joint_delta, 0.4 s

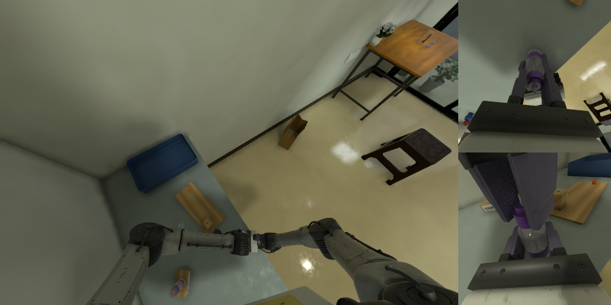R joints 15 21 -108 53 -143 -57 -10, 173 -42 53, 26 96 -8, 97 -26 0, 38. L joints 35 7 -114 92 31 -73 -28, 173 -44 109, 0 0 -100, 70 -71 0, 29. Torso joints 658. Base. Camera 220 -14 987, 43 -10 -90, -23 -97 0

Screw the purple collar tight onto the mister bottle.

R501500499501500502502463 L545477440500534531324494 B500500500
